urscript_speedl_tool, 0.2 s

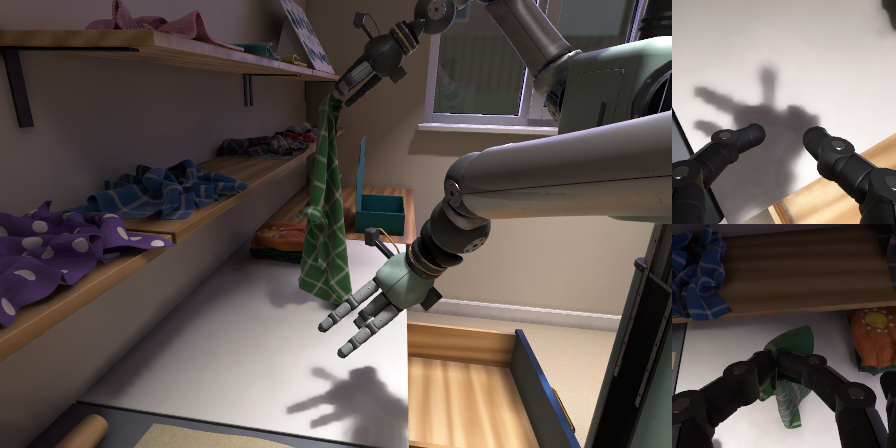R 6 7 862, -76 64 13, 17 0 99, 0, tips 0 -15 143, 23 89 140, 0 2 146, -23 78 145. L 67 357 577, -42 83 36, 66 1 75, 26, tips 0 23 145, 23 -103 129, 0 -21 147, -23 -100 131. Base. Camera 1268, 1 32 95, 100 -2 0

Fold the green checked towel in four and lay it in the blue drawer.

speedl(in_tool([-0.001, 0.004, -0.001, 0.00, 0.00, 0.00]), a=5) # right
rq_move(255) # right
set_thumb([0.000, 0.000, 0.000]) # right
set_index([0.000, 0.000, 0.000]) # right
set_middle([0.000, 0.000, 0.000]) # right
set_ring([0.000, 0.000, 0.000]) # right
speedl(in_tool([0.000, 0.000, 0.000, 0.00, 0.00, 0.00]), a=5) # left
rq_move(202) # left
set_thumb([0.000, 0.000, 0.000]) # left
set_index([0.000, 0.000, 0.000]) # left
set_middle([0.000, 0.000, 0.000]) # left
set_ring([0.000, 0.000, 0.000]) # left
set_base([0.000, 0.000, 0.00])
